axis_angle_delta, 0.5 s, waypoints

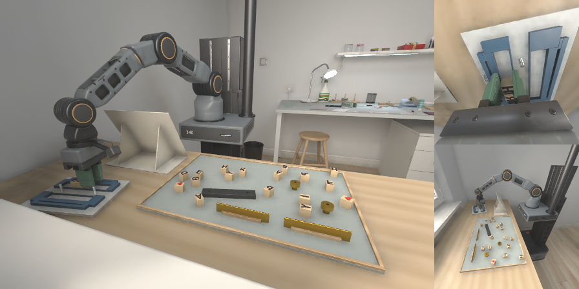R 627 -137 37, 0 -1 -100, 98 18 0, 23. Base. Camera 996 361 312, -89 -31 -33, -32 95 -1

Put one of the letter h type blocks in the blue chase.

position: 0.0 0.0 -0.5; gripper: 3.8
base: 0.0 0.0 0.0
